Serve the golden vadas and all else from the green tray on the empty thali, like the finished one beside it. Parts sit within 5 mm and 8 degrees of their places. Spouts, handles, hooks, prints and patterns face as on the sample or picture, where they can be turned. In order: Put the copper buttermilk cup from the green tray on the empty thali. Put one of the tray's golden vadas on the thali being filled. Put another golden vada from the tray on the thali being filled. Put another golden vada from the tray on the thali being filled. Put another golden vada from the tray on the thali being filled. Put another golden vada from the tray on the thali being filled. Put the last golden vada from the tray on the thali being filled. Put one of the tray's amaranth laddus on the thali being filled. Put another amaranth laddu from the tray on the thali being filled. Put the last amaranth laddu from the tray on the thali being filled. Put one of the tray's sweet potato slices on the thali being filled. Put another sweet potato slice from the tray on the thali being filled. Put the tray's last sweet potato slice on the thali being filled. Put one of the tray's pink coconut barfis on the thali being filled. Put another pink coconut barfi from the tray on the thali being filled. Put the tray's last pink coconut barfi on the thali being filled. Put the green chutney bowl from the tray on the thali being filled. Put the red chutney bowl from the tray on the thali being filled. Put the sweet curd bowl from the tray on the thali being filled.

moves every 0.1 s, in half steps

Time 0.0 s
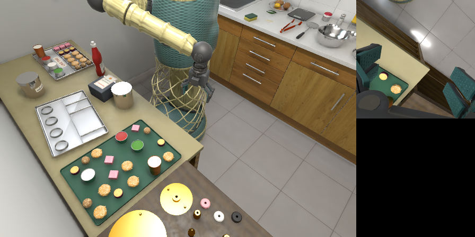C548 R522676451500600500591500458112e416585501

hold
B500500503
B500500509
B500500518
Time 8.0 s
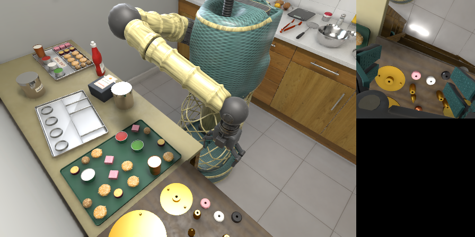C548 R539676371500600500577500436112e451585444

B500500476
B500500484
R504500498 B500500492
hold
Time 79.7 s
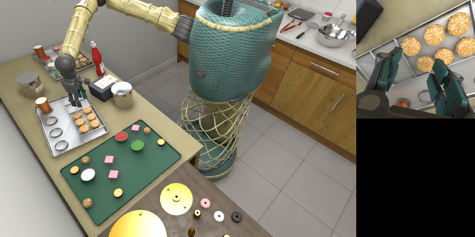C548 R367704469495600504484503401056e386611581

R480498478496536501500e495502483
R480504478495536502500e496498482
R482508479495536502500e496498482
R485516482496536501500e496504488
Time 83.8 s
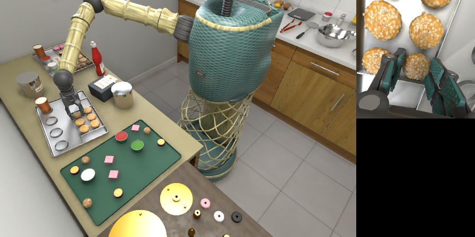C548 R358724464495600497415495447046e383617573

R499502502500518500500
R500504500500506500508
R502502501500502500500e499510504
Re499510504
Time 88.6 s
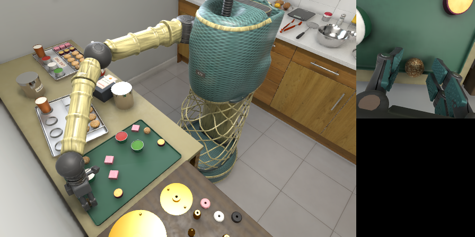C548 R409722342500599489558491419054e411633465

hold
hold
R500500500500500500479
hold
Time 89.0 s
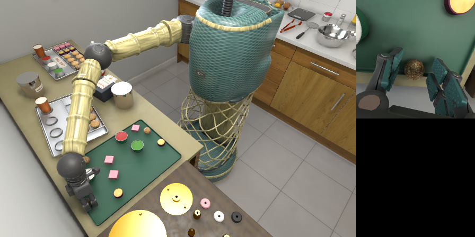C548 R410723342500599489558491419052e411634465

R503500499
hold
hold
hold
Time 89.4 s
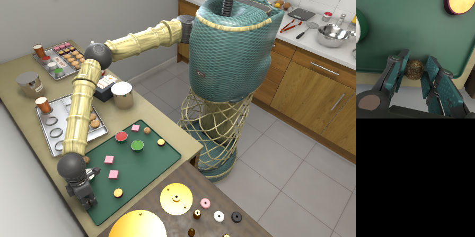C548 R410723342500599489558491419033e411634465

hold
hold
hold
R497500501
hold
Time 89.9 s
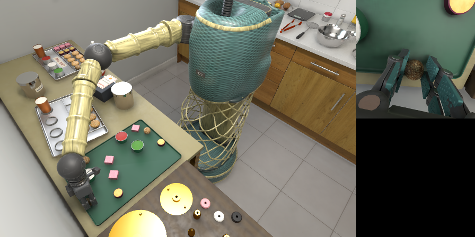C548 R410723342500599489558491419033e411634465

hold
hold
R500480500
R499458504
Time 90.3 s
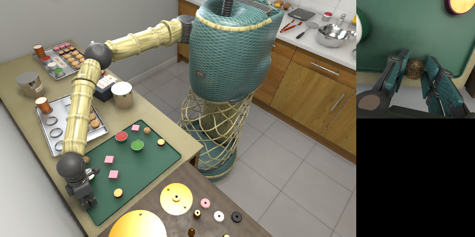C548 R409722342500599490558491419033e411633465

R492440529
R485434558
R474448582501500498500
R472470596
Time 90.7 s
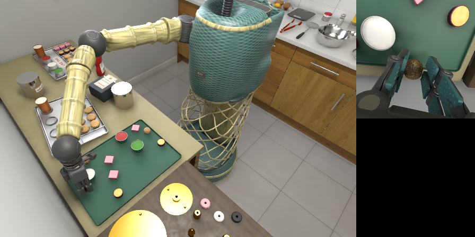C548 R406710353500599489558491419033e403623477

R469488602
R469494604503500497500
R468498605
R468500605
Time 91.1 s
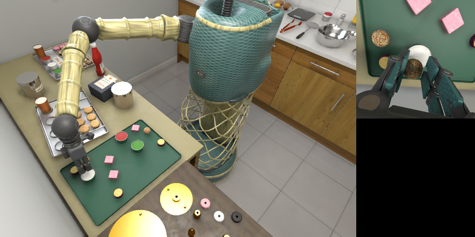C548 R399708376501599490558491419033e392619498

R468500605503500497500
R468500605
R469502604501500496500
R469504604
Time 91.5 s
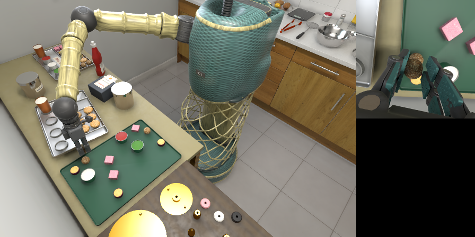C548 R392708398503600491558491419033e385617520

R469508604503500497500
R473512599
R474524589
R480530573503500499500
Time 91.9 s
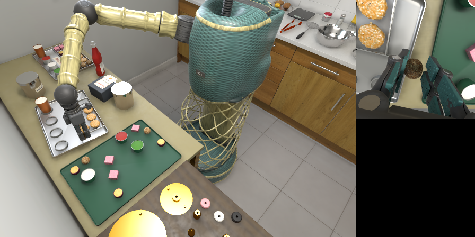C548 R386711420504600491557491419033e381618540

R487532546
R493530525503500499500
R497518509
hold
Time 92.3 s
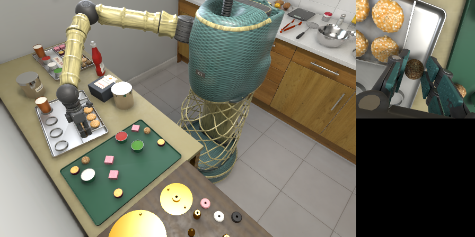C548 R383717427505600492557491419033e381621546

R502498501
hold
R503500497
R501500496
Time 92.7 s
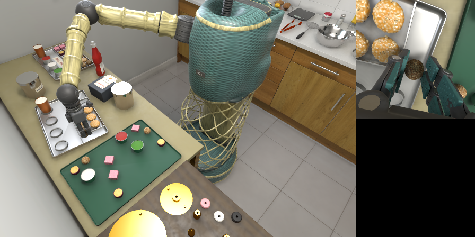C548 R384717427505600493557491419033e381621546

R501502498
R500516500
R501530498
R501528498
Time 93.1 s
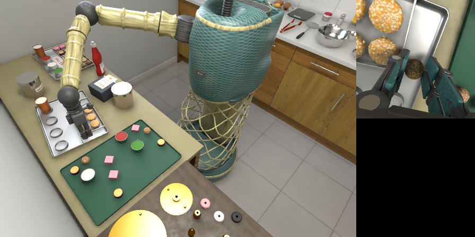C548 R384721427505600493557491419033e380622544

R501518498500500500508
R502508501
hold
hold
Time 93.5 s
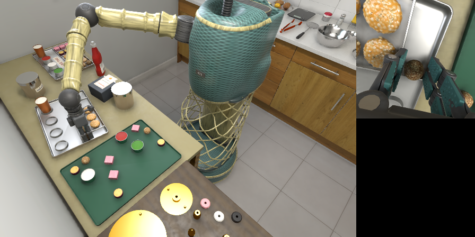C548 R384723426505600493558491419041e380623544

hold
hold
R500490500
R500480500
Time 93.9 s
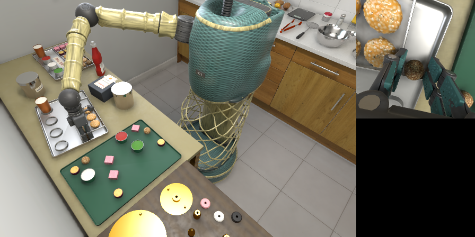C548 R384723426505600493557491419041e380623544

R502466501
R504460495
R506460470
R510468442500500500512
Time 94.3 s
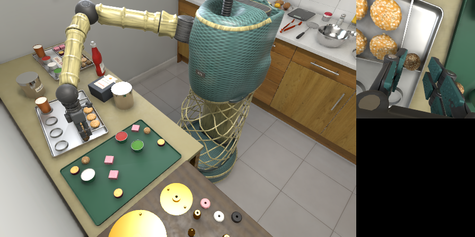C548 R384715424505600492557491419041e381620543

R512480426
R513492422
R513498422
R513500422
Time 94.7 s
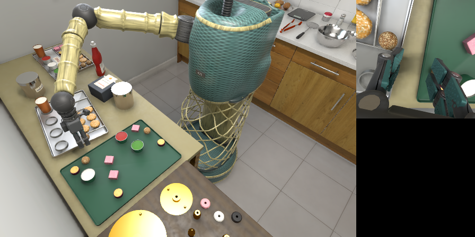C548 R387712408505600493557491419053e383619527

R516504421
R517510425
R510514444
R506518466
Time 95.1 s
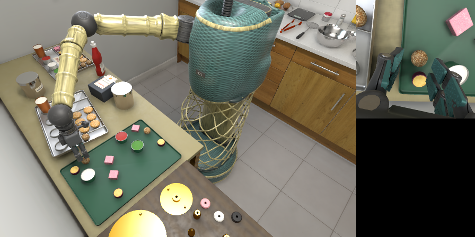C548 R389714392505600493557492419053e387621511

R503512486
hold
hold
hold
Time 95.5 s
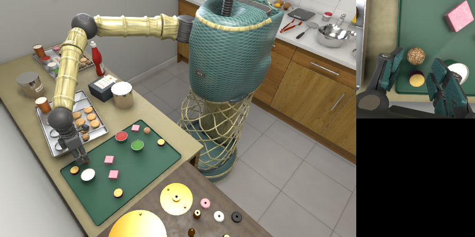C548 R390716390505600493557491419053e387622509

R503520499
R503540499
R500540500
R497524501
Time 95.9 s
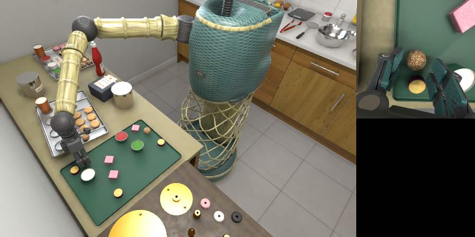C548 R390722390505600493557491419053e387625508

hold
R502500501
R502498501500500500480
R503500499
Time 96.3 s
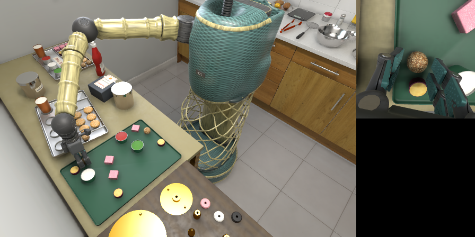C548 R390723390505600493557491419048e387626508

hold
hold
hold
hold
